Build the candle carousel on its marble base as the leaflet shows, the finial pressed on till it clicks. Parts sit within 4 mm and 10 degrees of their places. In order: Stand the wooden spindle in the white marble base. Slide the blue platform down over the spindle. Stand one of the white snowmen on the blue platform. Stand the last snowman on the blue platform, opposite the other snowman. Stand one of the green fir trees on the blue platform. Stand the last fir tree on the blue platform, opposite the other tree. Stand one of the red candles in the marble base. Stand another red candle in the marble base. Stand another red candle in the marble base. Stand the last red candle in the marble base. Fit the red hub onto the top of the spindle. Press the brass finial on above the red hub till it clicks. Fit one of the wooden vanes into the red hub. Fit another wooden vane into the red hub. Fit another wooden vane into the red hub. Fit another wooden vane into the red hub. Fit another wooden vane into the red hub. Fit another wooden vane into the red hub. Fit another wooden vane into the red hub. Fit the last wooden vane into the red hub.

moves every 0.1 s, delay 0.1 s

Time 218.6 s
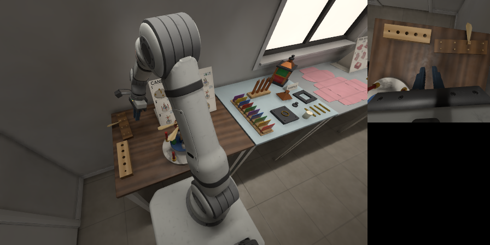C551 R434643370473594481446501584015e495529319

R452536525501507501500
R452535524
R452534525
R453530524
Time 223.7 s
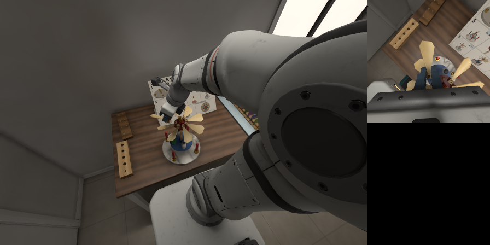C551 R482613345464592512537503593011e529515262

hold
R501500501
hold
hold
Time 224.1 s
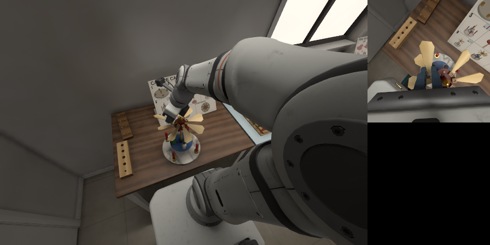C551 R485613344465593513541502591011e530516257

R504501509
R508504518501500501500
R510507522
R509508520501500500500
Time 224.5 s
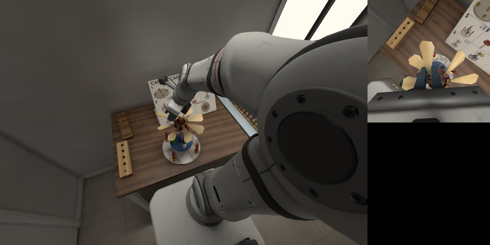C551 R487614349464592514541502591011e529515260

R506509513
R502509505
R500507501
R500506500
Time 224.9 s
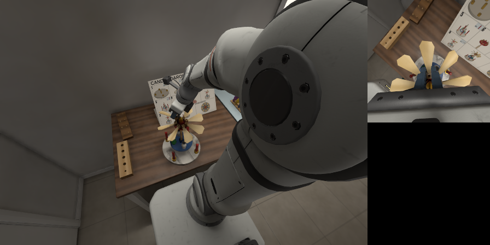C551 R489618353464592515541502591011e526514267

R500506500
R500507500
R499507497
R498507495
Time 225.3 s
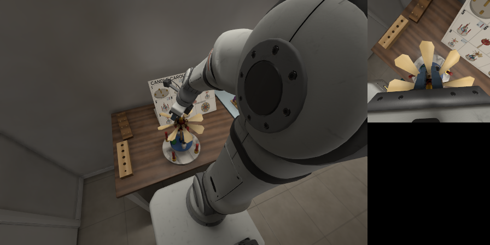C551 R489621353464592515541501591011e526514269

R498504496
R499501499500499500500
hold
hold
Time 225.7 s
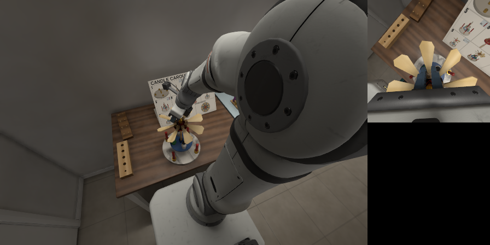C551 R488622352464592514540501592011e526514270

hold
R500500500500500500510
R500500500500500500504
hold
hold
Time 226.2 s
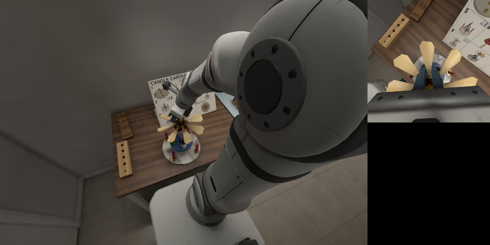C551 R488622352464592514540502592016e526514270

R500498500
R500490500
R501482500
R501482500
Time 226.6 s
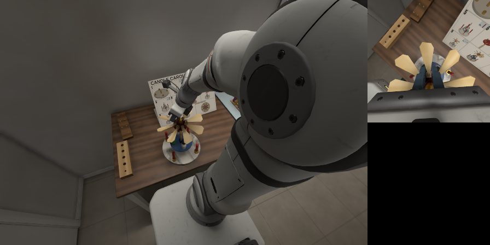C551 R488619352464592514540501592015e526514268

R500487500
R499493500
hold
hold
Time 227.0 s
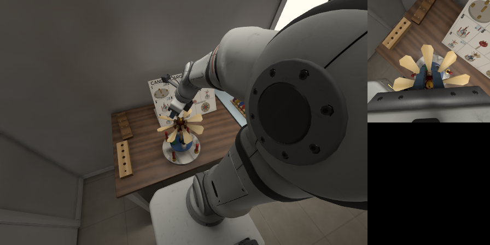C551 R488615352464592514540501592015e527514265

hold
hold
R500500500500500500512
hold
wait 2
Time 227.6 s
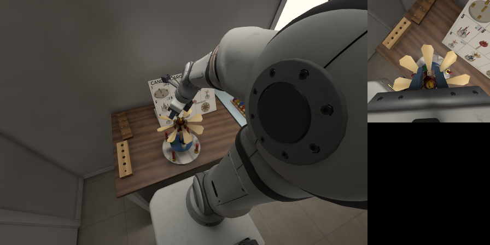C551 R488615352464592514540502592027e527514265

R502500500
R507501497
R513503493
R517504491
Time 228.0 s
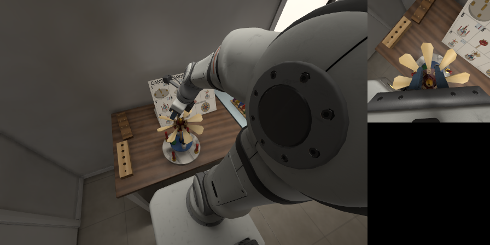C551 R490615351464592514540502592027e527514264

R516505493
R511509495
R505511498
R502508499
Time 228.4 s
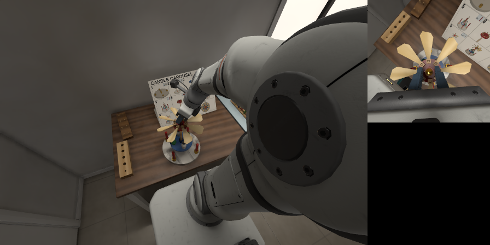C551 R496618349464592514540501592027e526515261

hold
hold
hold
R500500501500500500497
hold
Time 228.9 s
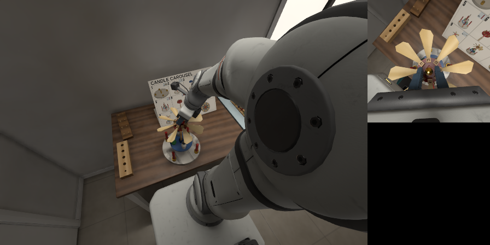C551 R496620348464592514540501592027e526515262

hold
hold
R500499500500500500497
hold
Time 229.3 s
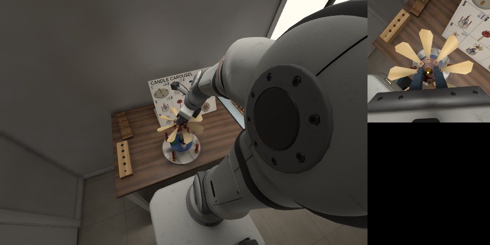C551 R496620349464592514540501592024e526514263

R500500500500500500497
hold
R500500499500500500497
hold
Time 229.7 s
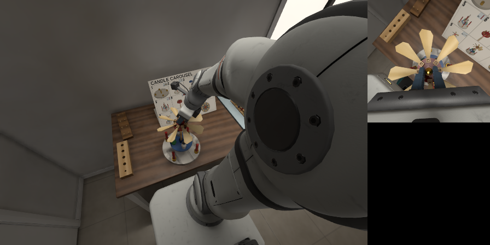C551 R496619349464592514540501592018e526514262

hold
hold
R501500502500501500500
R502500504
R502500504
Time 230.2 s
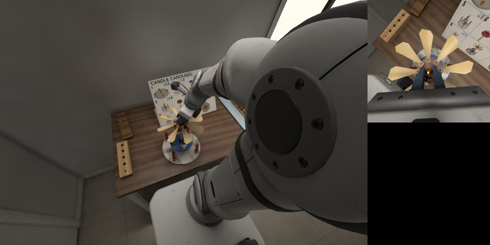C551 R497619349464592515541501591018e526515262

hold
hold
hold
R500500500500500500509
hold
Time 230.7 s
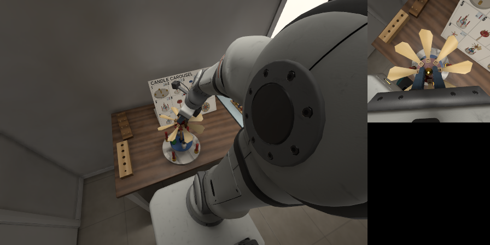C551 R497619350464592515541501591018e526514263

hold
hold
hold
hold
R502483500500500500540
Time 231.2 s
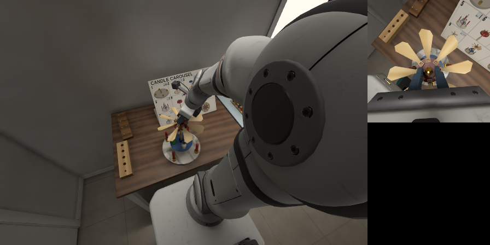C551 R497619350464592515541501591027e526514263

R506466502500500500540
R517464505500500500540
R527470510500500500535
R530474512
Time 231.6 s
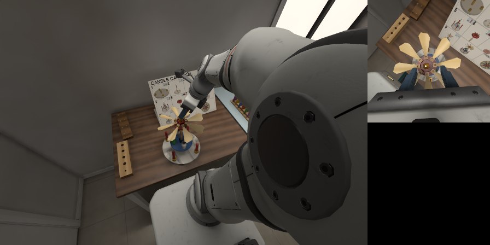C551 R502607351464592515541501591058e525515258

R527475510
R520479507
R514484506
R507491503
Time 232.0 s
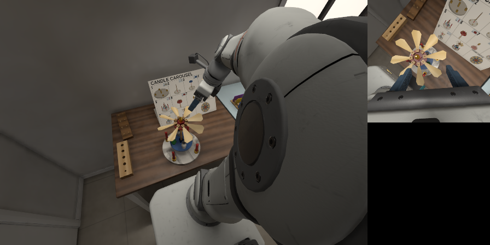C551 R512597355464592515541501591080e522515258

R502497501500500499500
R500500500
hold
hold
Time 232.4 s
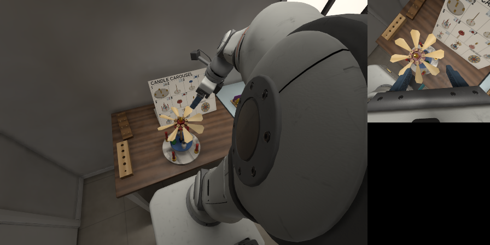C551 R513596356464592515541501591080e522515258

hold
hold
hold
hold
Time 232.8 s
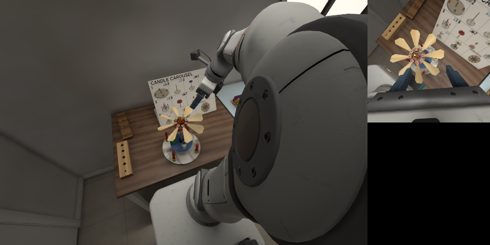C551 R513596356464592515541501591080e522515258

hold
hold
hold
hold
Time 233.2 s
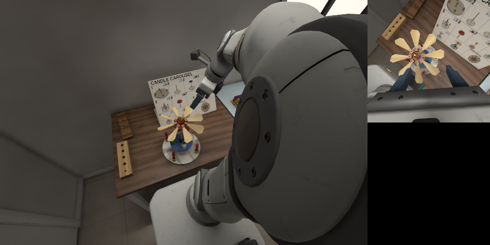C551 R513596356464592515541501591080e522515258

done
